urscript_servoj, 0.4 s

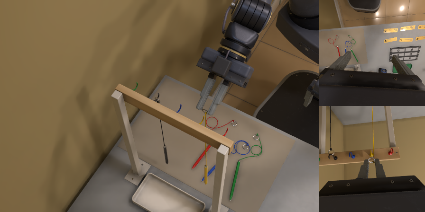R joints -18 46 17 38 -48 50 20, 755 -54 488, 84 14 -53, -16 99 0, 17. L joints -21 28 -3 73 -18 85 21, 504 141 326, 0 0 -100, 0 100 0, 110. Torso joints 579. Camera 1180 263 1422, -33 -37 -87, -66 75 -6
servoj([-0.3091, 0.8064, 0.3053, 0.6703, -0.8445, 0.8704, 0.3535]) # right
rq_move(216) # right
servoj([-0.3643, 0.4945, -0.0541, 1.2798, -0.3080, 1.4840, 0.3604]) # left
rq_move(0) # left
set_torso([0.579])

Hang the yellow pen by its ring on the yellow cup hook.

servoj([-0.2862, 0.8127, 0.2928, 0.7328, -0.8490, 0.8034, 0.3769]) # right
rq_move(225) # right
